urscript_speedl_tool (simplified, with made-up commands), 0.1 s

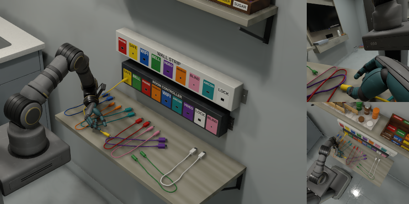R -180 1106 1477, 68 52 -52, -61 0 -79, 12, tips 13 22 104, 13 57 106, 5 37 62. Base. Camera 1139, 2 55 83, 100 -3 0

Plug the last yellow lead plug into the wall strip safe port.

speedl(in_tool([-0.034, 0.001, 0.056, 0.00, 0.00, 0.00]), a=5)
rq_move(216)
set_thumb([0.000, 0.000, 0.000])
set_index([0.000, 0.000, 0.000])
set_middle([0.000, 0.000, 0.000])
set_base([0.000, 0.000, 0.00])
